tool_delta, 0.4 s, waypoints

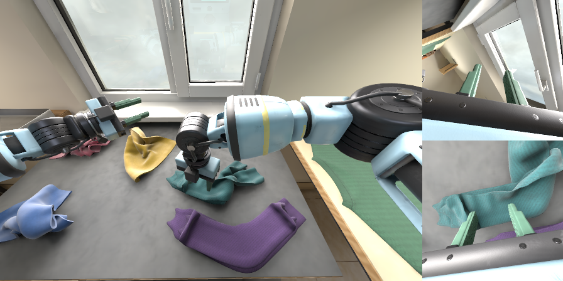R -36 405 235, 0 100 1, 92 1 -39, 55. L -223 229 398, 74 2 67, -51 -62 59, 40. Base. Head 0 43. Camera 609, 0 68 73, 100 0 0

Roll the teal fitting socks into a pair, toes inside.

R500500518500500500500 L500500500 B500500500
